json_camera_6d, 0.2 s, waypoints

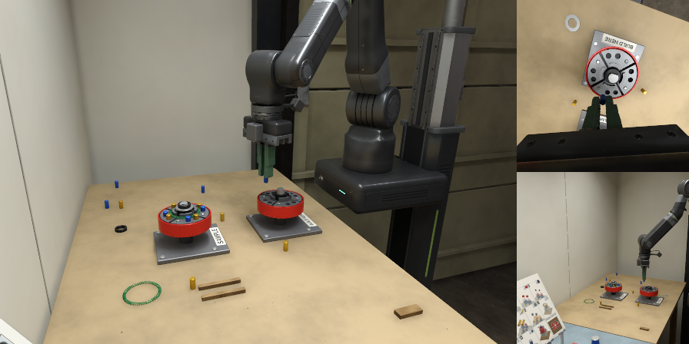R 17 -2 827, -1 95 32, 65 25 -72, 9. Base. Camera 395, 1 -95 -31
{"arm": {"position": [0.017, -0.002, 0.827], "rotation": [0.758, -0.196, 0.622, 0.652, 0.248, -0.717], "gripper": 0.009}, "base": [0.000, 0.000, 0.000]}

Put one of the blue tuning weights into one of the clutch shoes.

{"arm": {"position": [0.015, 0.005, 0.817], "rotation": [0.786, -0.186, 0.590, 0.618, 0.248, -0.746], "gripper": 0.000}, "base": [0.000, 0.000, 0.001]}
